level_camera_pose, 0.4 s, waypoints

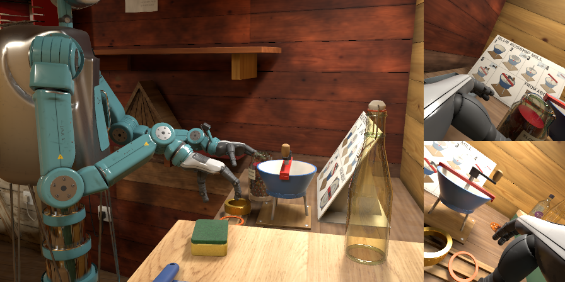R 22 366 1016, 31 95 6, 88 -26 -40, 82, tips 15 -2 124, 21 95 125, 4 95 125. L 123 353 1317, 44 36 -82, -88 0 -47, 96, tips 15 12 123, 21 -106 124, 4 -106 125. Base. Camera 462, 0 21 98, 100 1 0
R505592504531595506588474460082t500500500i500500500m500500500 L531588579544536418412500453096t500500500i500500500m500500500 B500500500

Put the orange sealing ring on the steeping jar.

R512604508502600500591498459082
